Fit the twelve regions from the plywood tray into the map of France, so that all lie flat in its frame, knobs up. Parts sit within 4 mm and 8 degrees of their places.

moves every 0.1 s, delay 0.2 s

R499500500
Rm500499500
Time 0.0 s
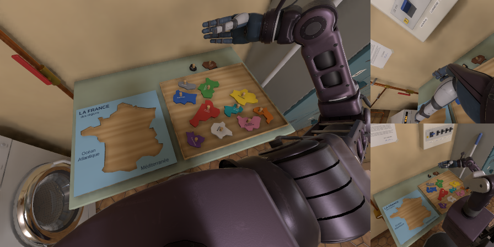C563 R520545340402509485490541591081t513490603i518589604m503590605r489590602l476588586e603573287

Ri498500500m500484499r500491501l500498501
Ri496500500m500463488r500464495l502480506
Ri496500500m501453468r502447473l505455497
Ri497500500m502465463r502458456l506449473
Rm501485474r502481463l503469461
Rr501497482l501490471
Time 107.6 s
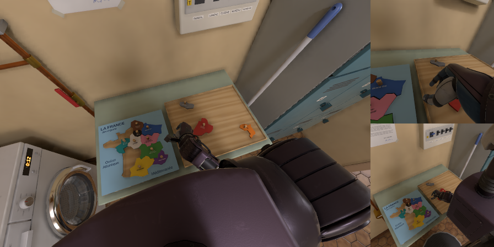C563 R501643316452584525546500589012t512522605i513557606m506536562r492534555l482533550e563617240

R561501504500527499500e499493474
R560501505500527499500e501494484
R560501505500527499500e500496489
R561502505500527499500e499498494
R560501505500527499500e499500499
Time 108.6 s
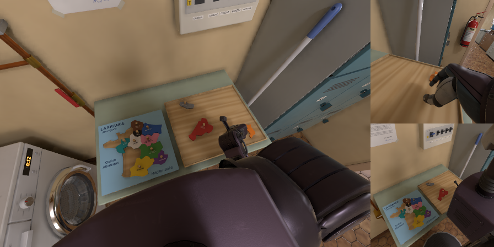C563 R564644321491585552598500518012t512522605i513557606m506536562r492534555l482533550e564614229

R521508502499510499500
R511508501499506499500
R505507501
R501504501500501500500
R499502500
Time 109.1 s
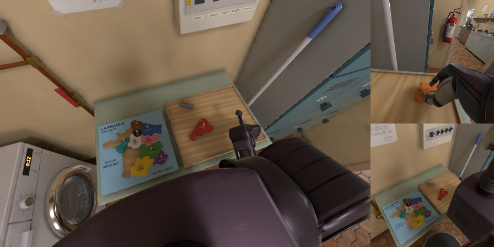C563 R580647322503585553600500494012t512522605i513557606m506536562r492534555l482533550e562615233

hold
hold
R499500500
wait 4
R498499501
hold
hold
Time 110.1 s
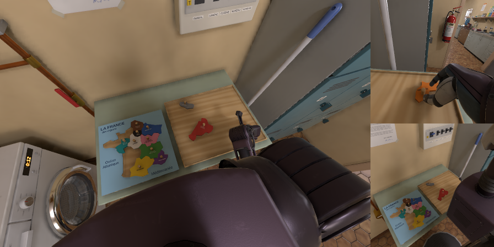C563 R580648322503585553600500493012t512522605i513557606m506536562r492534555l482533550e562615233

R499500500
hold
R500501501
R502505504
R504509507
R505513508501500500500
R503514507t500502500i500498500
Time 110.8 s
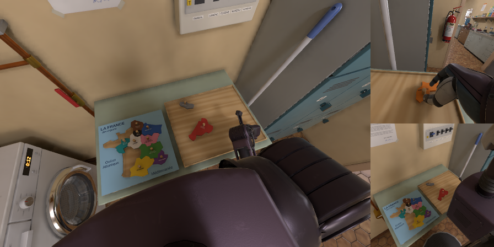C563 R580649323503585553600500493012t512522605i513557606m506536562r492534555l482533550e562616234

R501511505t501506499i501494499m500501499r500500499l500500499
R500507502t500501500i500499500m500501500r499500500l500501500
R499503501i500499500l500500501
Rr500500501l500500501
hold
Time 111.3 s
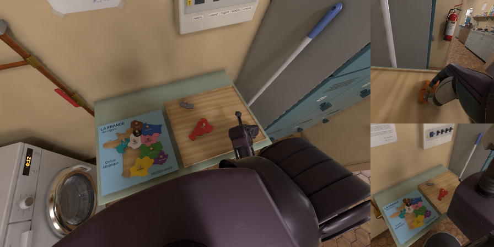C563 R582656326503585553600500493008t513525604i513554605m506537562r491534555l482533550e561616236

R499500500t500505500i500495500
Rt500506500
Rt500506500i500494500
Rt500506500i501494500
Rt500503499i500496499
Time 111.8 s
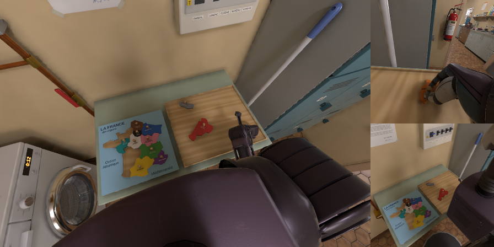C563 R582656326503585553600500493003t512528605i513550606m506537562r492534556l482533550e561616236

Rt501508497i501492497m500500499r500500498l500500498
R499499500t501510496i502491496m500500497
R499494500r500500497l501500498
R499489500t501511497i502490497m500500497l501500498
R499484500t501510497m500500497r500500498
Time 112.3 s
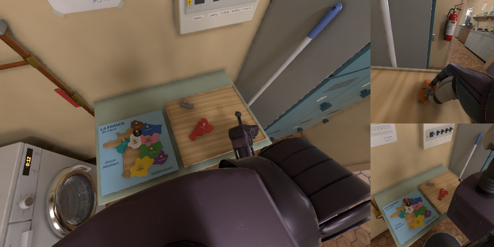C563 R582655326503585553600500493001t513529604i513549605m506537560r492534554l482533549e561616236

R499481500r500500498l500500498
R499484500
R499490501m500500498r500500498l500500498
R499495501
Rm500500498r500500498l500501498
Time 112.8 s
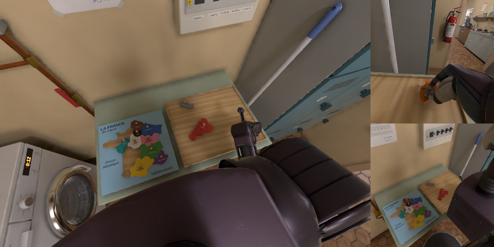C563 R582647326503585553600500493001t513530604i514549606m506537557r492533551l482533546e562616236

Rm500500498r500501498
hold
R498499500
R496497500500497499500e506498499
R493495501500493499500t502510497i501489496m500501499r499501499l500501499e510496497
R488496501500488500500e513494493
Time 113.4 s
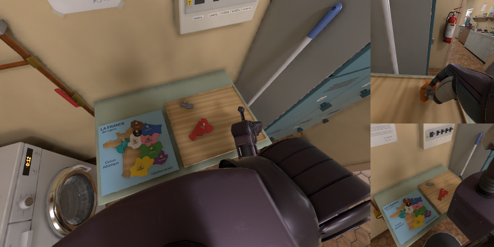C563 R582646326503584553600500495001t513530604i514549606m506537554r492534548l482534544e563616236

R482497502499482500500e514492490
R476498502499475500500e511492487
R472498503500470500500t501510497r500501499e516489487
R470499504500467500500e529484493
R469499504499466500500e537480501
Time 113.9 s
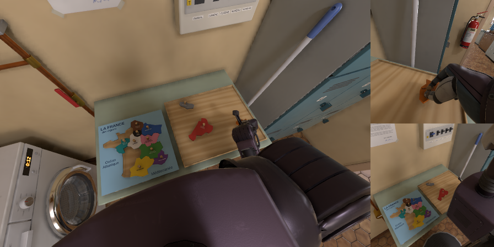C563 R571645327484585550595499532002t513529605i513549606m506538553r491535547l482535543e570612231

R469500505499466500500e540478508
R468500505500466500500e541476516
R467500505500465500500
R466500505500465500500
R467499506500466500500
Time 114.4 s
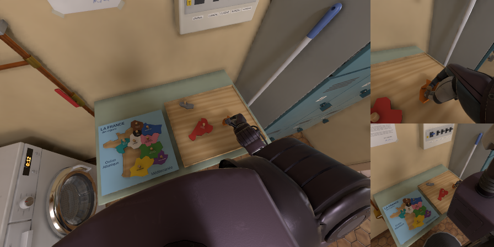C563 R553645329459586531558499582002t513529605i513549606m506538553r491536547l482535543e590601237

R467499506499466501500
R466499506499465501500
R466499507500465500500
R466499506500466500500
R467499506500466500500e499470565
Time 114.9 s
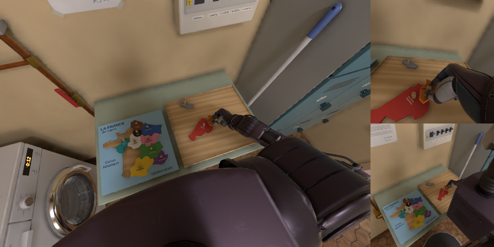C563 R535645331448586500498499600002t513529605i513549606m506538553r491536547l482535543e603587263

R470500506499468500500e491478556
R473500507500470500500e485487546
R471501506500469500500
R468503506500468500500
R467506504500470501500
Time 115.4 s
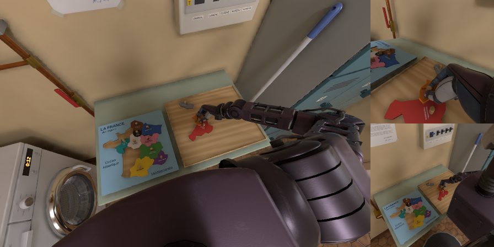C563 R521646333456586474448500586002t513529605i513549606m506538553r491536547l482535543e600579286

R471510503501474501500
R480514502501481500500
R487517501500487500500
R493515500500492500500t500510497
R496511499
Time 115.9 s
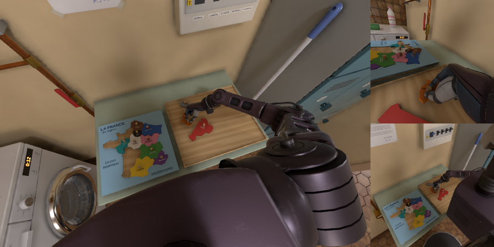C563 R508652334472585456415499552002t513529605i513549606m506538553r491536547l482535543e582590298

R498506499
hold
hold
R500500500
hold
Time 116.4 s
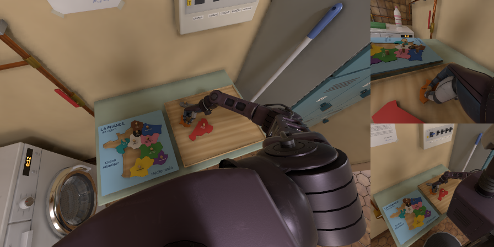C563 R507656334474585455413499549002t513529605i513549606m506538553r491536547l482535543e579592299

R499500499t500506498i501493498
Rt500502500i500498500
R499499499t500499500i500502500
Rt500497500i499503500
Rt500495499i499506499m500500501r500500501l500500501
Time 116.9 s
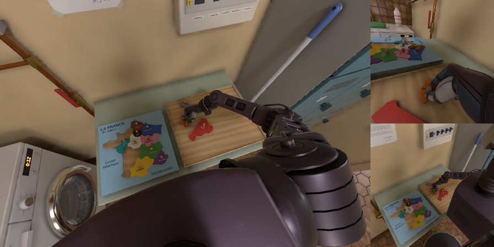C563 R507656335474585455413499549003t512528605i513550606m506538553r491536547l482535543e579593299

Rm500498503r500500503l501498502
Rt500498500i500503500m500497505r500499503l501498503
Rm499500504r500498505l501498503
R499498499t500498500i500502500m499500503r500499503l500499505
R499493499500501500500m500500502r500500503
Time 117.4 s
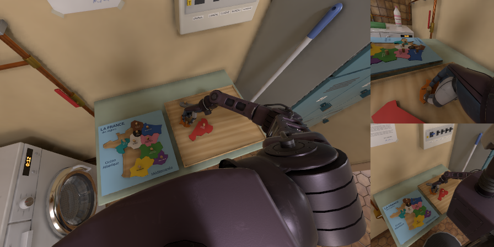C563 R507656335474585455413499549009t512524604i513556606m506536557r491535550l482533545e579592299

R500488499500504499500m500500502r500500502
R501485499500510499500m500500502
R501485498500517500500m500500502r500500502
R502488496500525500500m500500502
R501493494499530500500m500500502r500500501e522492484
